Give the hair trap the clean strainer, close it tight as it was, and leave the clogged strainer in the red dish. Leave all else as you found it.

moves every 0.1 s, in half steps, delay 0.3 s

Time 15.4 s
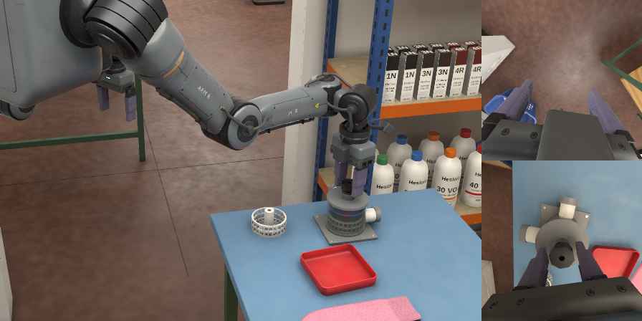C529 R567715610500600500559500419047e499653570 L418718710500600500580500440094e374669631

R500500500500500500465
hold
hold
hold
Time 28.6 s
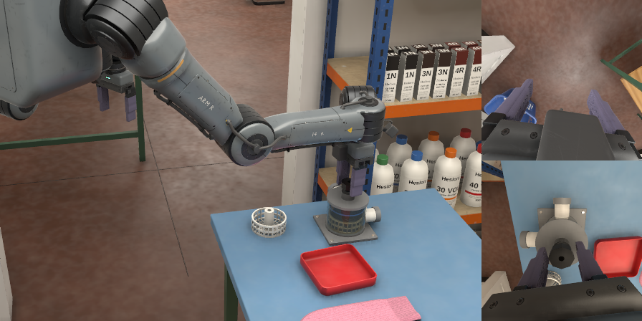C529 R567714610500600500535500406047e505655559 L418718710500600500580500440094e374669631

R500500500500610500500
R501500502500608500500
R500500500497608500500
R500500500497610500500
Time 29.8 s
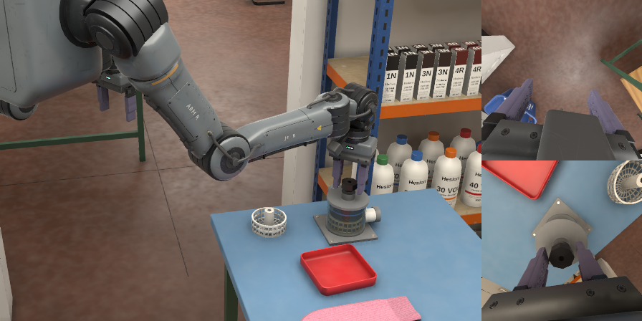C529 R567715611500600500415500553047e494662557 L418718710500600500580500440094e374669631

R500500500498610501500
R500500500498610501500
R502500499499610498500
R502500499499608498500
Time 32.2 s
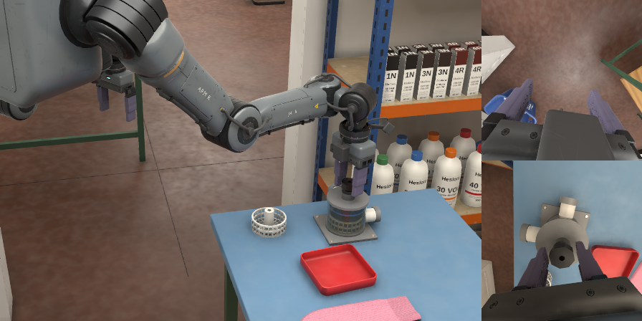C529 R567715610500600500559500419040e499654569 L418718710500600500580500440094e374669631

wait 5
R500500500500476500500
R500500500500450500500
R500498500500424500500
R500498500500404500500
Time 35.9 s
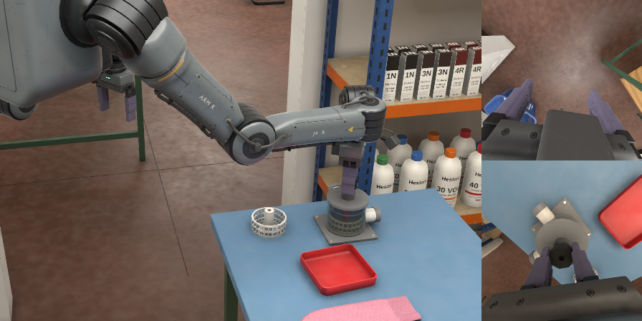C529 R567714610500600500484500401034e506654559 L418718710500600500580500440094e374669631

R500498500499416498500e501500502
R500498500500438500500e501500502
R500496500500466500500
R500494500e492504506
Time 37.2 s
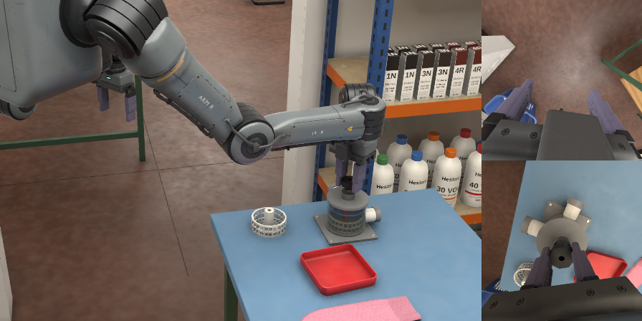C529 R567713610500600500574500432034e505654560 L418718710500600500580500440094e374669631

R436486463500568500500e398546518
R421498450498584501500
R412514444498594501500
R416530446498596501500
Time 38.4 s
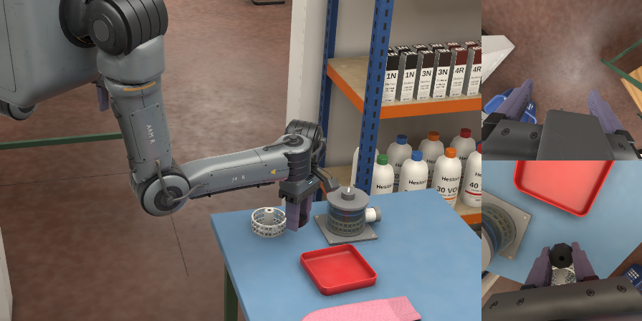C529 R537730592500600499434499425034e467674541 L418718710500600500580500440094e374669631

R501512502
hold
hold
R499502498500500500516
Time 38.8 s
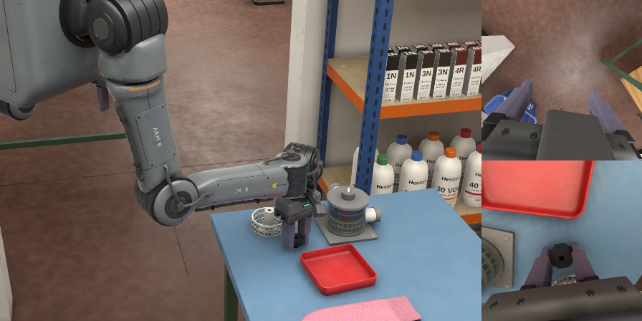C529 R537741592500600500420500440034e471674535 L418718710500600500580500440094e374669631

hold
hold
hold
hold
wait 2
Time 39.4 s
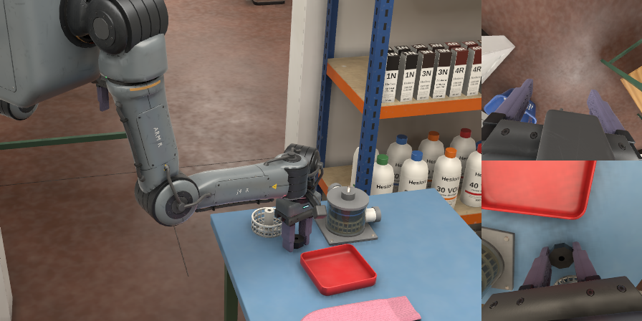C529 R537742592500600500420500440044e471674535 L418718710500600500580500440094e374669631

hold
R500472503
R500440503500500500497
R504414505
R509400506
R524396515
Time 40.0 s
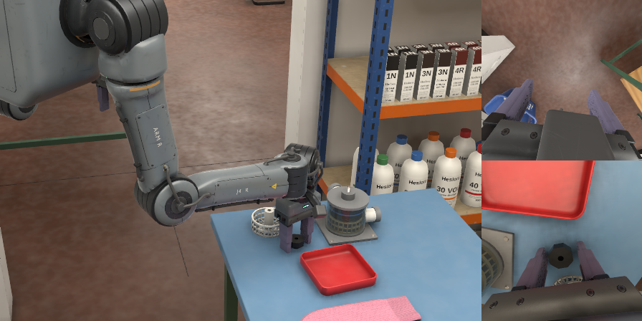C529 R537740591500600500420500439050e470674536 L418718710500600500580500440094e374669631

R538402524
R562424538
R580452549
R593478555
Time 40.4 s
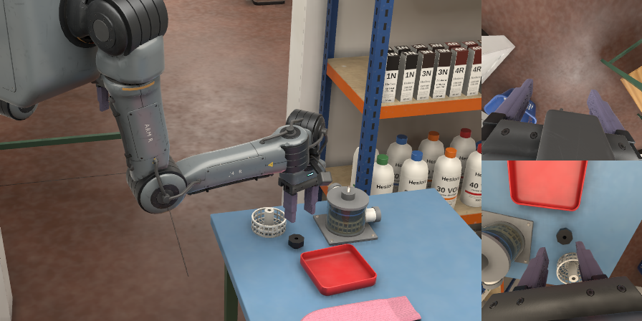C529 R539719593500600500420501439047e465673547 L418718710500600500580500440094e374669631

R591500556
R572526545
R549546531
R523550513
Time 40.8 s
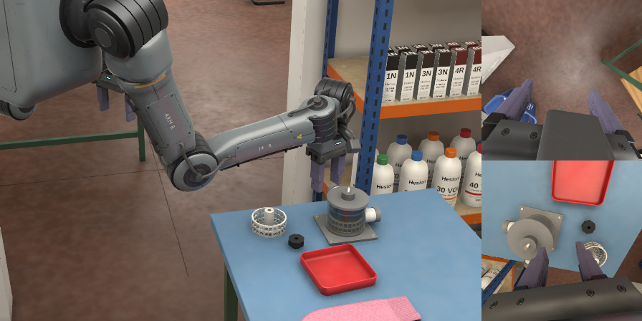C529 R558708605500600500420500439047e488664558 L418718710500600500580500440094e374669631

R508540504
R500530500
R499520498
R500510500
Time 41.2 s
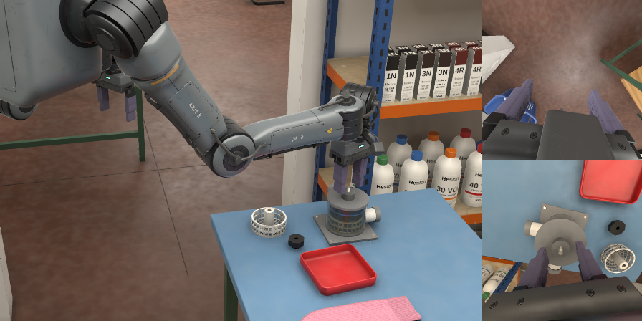C529 R567716610500600499420500440047e497660557 L418718710500600500580500440094e374669631

hold
R498500501
hold
R499502498500500500460
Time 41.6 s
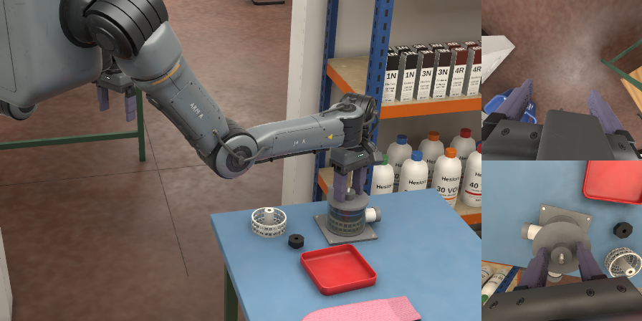C529 R567720610500600500420500440047e497660556 L418718710500600500580500440094e374669631

R500500500500500500460
R500500500500500500460
hold
R500500500
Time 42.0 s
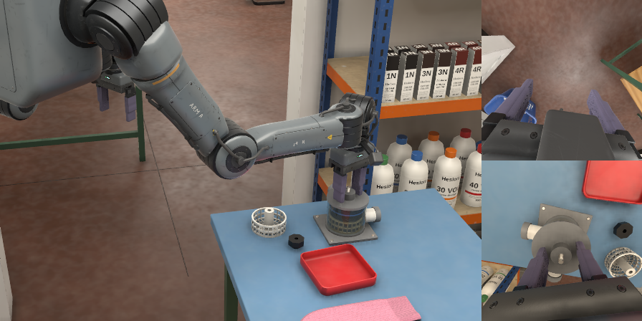C529 R567720610500600500420500440047e497661556 L418718710500600500580500440094e374669631

R500500500500500500460
hold
hold
hold
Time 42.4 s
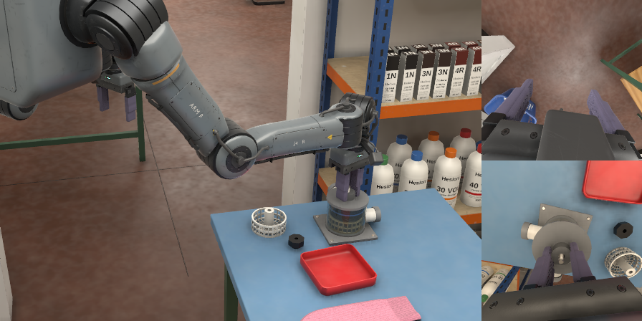C529 R567720610500600500420500440029e497661556 L418718710500600500580500440094e374669631

hold
R500474500
R500450500
R500442500
R500450500
R500470500
hold
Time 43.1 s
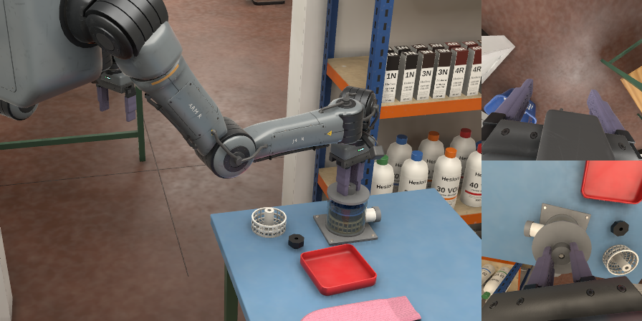C529 R567714610501600500420500440029e496661558 L418718710500600500580500440094e374669631

hold
hold
R482498486
R460498470
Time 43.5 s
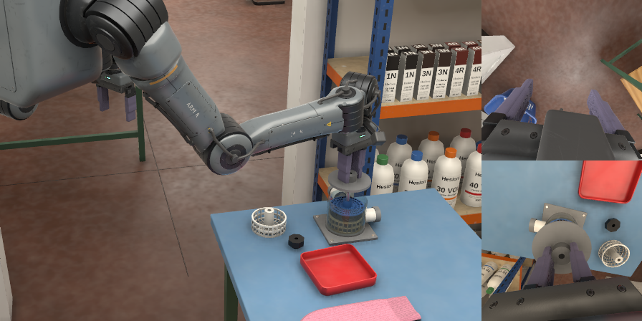C529 R567708610500600500420500440029e495660560 L418718710500600500580500440094e374669631

R434504453
R422502444
R415500439
R415500439
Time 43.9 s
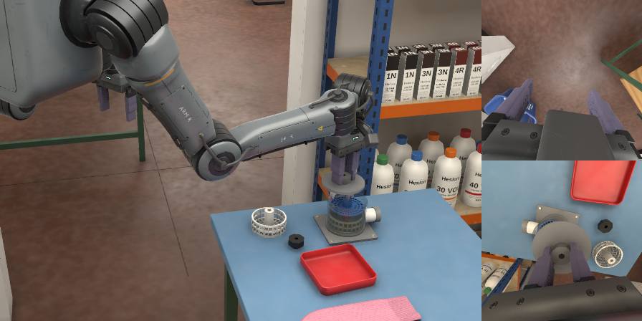C529 R561707606501600500420501440029e490663559 L418718710500600500580500440094e374669631

R415502439
R415504439e406514466
R417514438e411512442
R419528441e418510422
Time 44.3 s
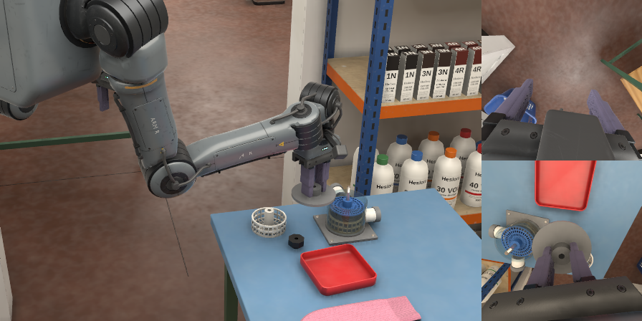C529 R543707593501600500420501440029e469671555 L418718710500600500580500440094e374669631

R432550451e432506418
R448572462e451500426
R466590476
R482596486
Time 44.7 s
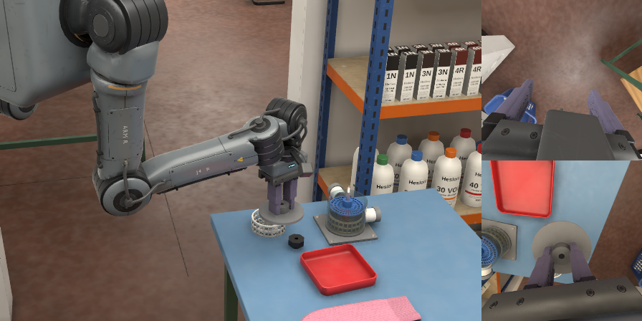C529 R523714579500600500420500440029e446674538 L418718710500600500580500440094e374669631

R492584493
R499566498
R498546501
R500528500
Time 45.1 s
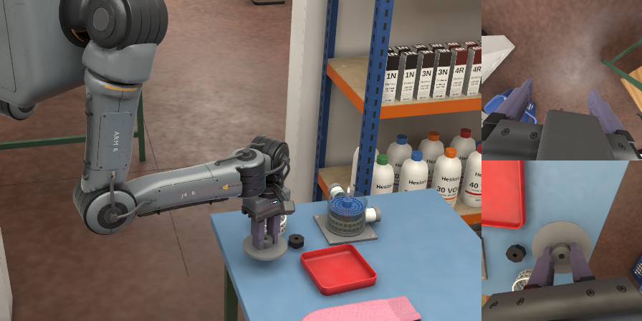C529 R518731575500600499420500440029e444673528 L418718710500600500580500440094e374669631

R500512500
hold
R500502500
hold
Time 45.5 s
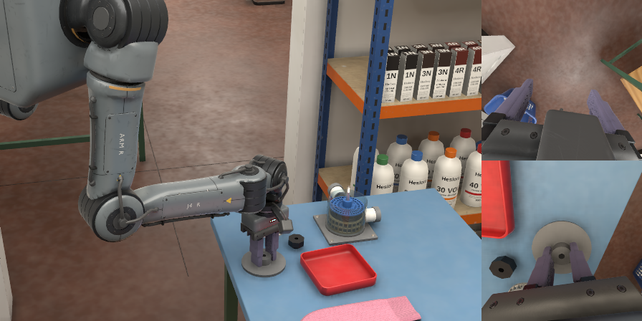C529 R518740575500600500420500440029e447674522 L418718710500600500580500440094e374669631

R500500500
hold
hold
hold
R500500500500500500518
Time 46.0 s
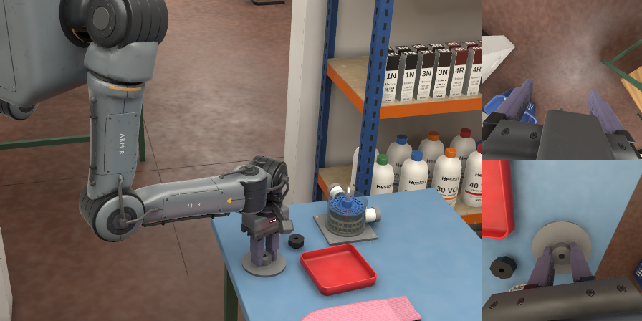C529 R518740575500600500420500440029e448674522 L418718710500600500580500440094e374669631

hold
hold
hold
hold
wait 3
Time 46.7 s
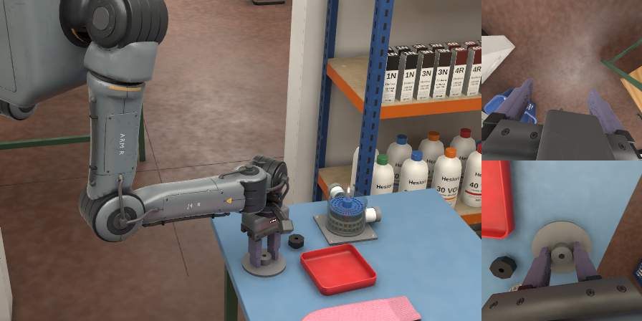C529 R518740575500600500420500440046e448674522 L418718710500600500580500440094e374669631

R500474500
R500444500500500500490
R504418505
R510402510
R523396517
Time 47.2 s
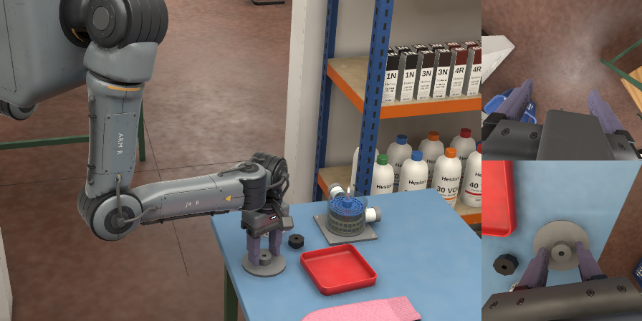C529 R518736575500600500420500440047e447674523 L418718710500600500580500440094e374669631

R539404528
R561430544
R578456556
R587480562
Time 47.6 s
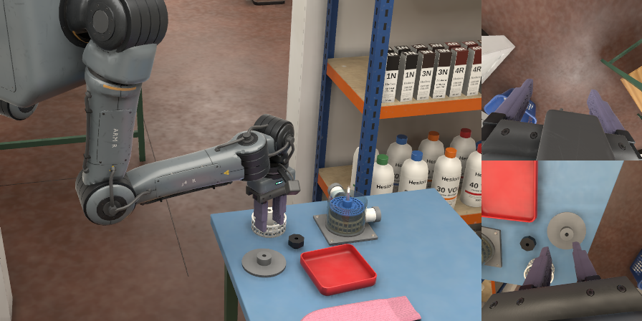C529 R522715577501600500420501440037e443673535 L418718710500600500580500440094e374669631

R590494565
R590500565
R588500566
R588502566
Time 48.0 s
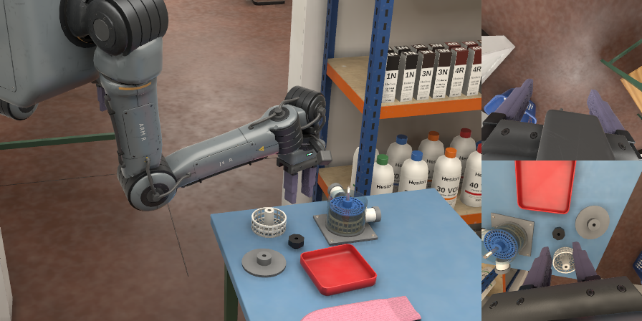C529 R539707590500600500420500440037e460673547 L418718710500600500580500440094e374669631

R586508563
R569528551
R548550536
R522566516
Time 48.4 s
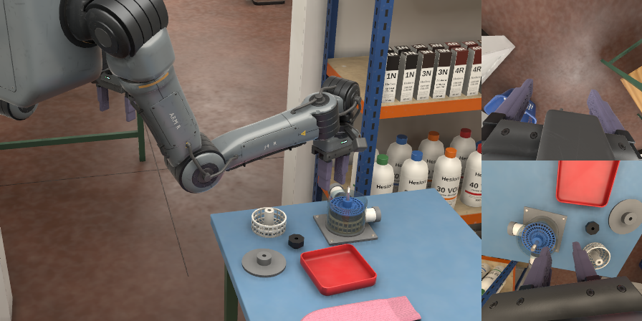C529 R558708604500600499420500440037e482667555 L418718710500600500580500440094e374669631

R505570504
R497558500
R497538500
R500518500
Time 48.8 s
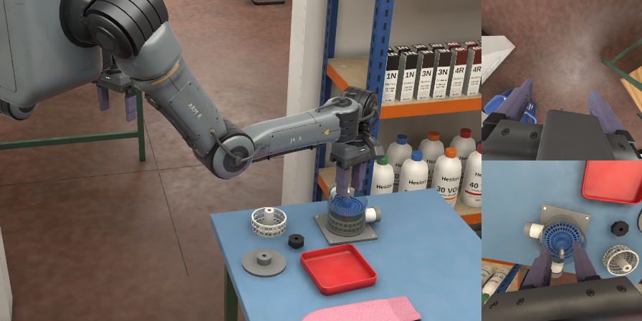C529 R567720610500600499420500440037e496661556 L418718710500600500580500440094e374669631

R500506500
hold
R500500500500500500477
hold
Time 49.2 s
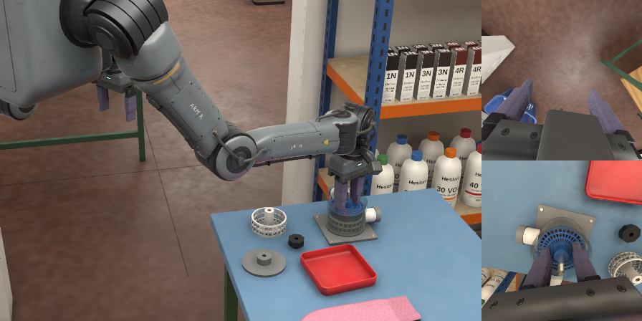C529 R567725610500600500420500440037e497661556 L418718710500600500580500440094e374669631

hold
hold
hold
hold
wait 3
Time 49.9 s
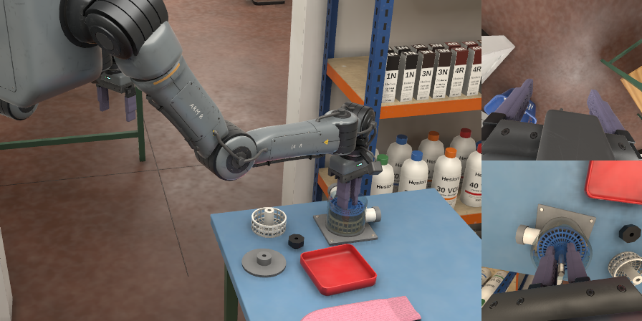C529 R567725610500600500420500440020e497661556 L418718710500600500580500440094e374669631

R500500500500500500490
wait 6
R500480500
R500458500
R498442501
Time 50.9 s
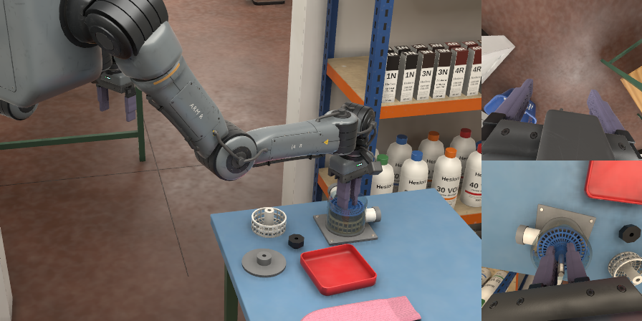C529 R567725610500600500420500440019e497661556 L418718710500600500580500440094e374669631

R498436501
R500442500
R500458500
R500478500
